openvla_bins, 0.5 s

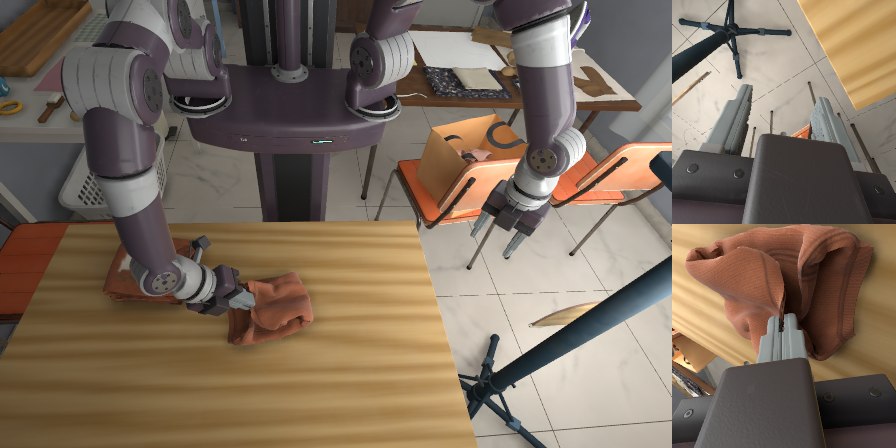R -190 163 735, 44 40 81, -83 52 19, 3. L 317 31 700, -7 63 77, -75 -54 37, 60. Base. Camera 1528, 8 -62 -78

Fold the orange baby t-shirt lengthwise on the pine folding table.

125 132 132 129 128 125 2 128 128 128 128 128 128 162 128 128 128
